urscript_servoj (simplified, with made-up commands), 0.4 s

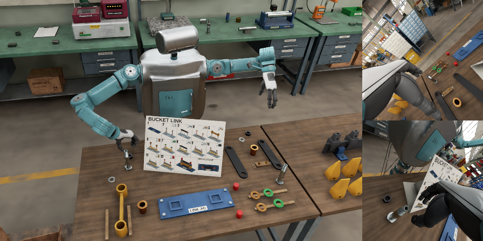R joints 59 64 -47 101 113 -94 -79, 393 -300 177, 0 1 -100, -40 92 1, 44, tips 15 17 124, 24 76 126, 7 76 125. L joints 33 90 12 121 90 -90 31, 394 408 381, 0 0 -100, -100 0 0, 96, tips 15 12 123, 21 -106 124, 4 -106 125. Torso joints 308. Base. Camera 1394 -247 1118, -77 17 -62, 20 98 2
right: servoj([1.0324, 1.1197, -0.8224, 1.7638, 1.9759, -1.6480, -1.3799])
right: rq_move(139)
right: set_thumb([0.015, 0.017, 0.124])
right: set_index([0.024, 0.076, 0.126])
right: set_middle([0.007, 0.076, 0.125])
left: servoj([0.5676, 1.5638, 0.2104, 2.1146, 1.5675, -1.5793, 0.5421])
left: rq_move(0)
left: set_thumb([0.015, 0.012, 0.123])
left: set_index([0.021, -0.106, 0.124])
left: set_middle([0.004, -0.106, 0.125])
set_torso([0.308])
set_base([0.000, 0.000, 0.0000])

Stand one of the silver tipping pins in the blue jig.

right: servoj([1.0070, 1.1524, -0.8316, 1.7820, 1.9806, -1.6240, -1.4048])
right: rq_move(137)
right: set_middle([0.006, 0.076, 0.125])
left: servoj([0.5681, 1.5647, 0.2108, 2.1156, 1.5685, -1.5793, 0.5432])
